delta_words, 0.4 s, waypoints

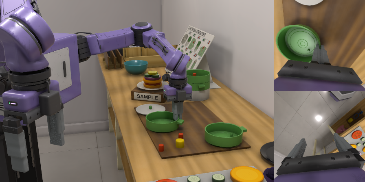R -185 294 574, 0 100 0, 40 0 92, 94. L 137 501 1220, 0 100 0, 97 0 24, 4. Base. Camera 543, -1 31 95, 100 3 0

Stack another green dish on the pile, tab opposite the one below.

R right 0 L right 14 up 48 away 25 cw 3 close 4 B500500500
